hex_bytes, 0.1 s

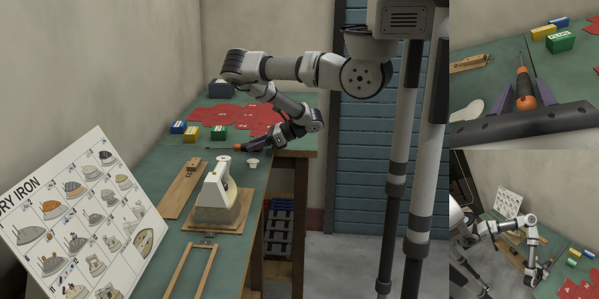R 76 578 1544, -89 43 17, 18 -1 98, 48. Base. Camera 1399, -1 36 93, 100 3 0

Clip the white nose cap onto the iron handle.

800800800800800800911800800800
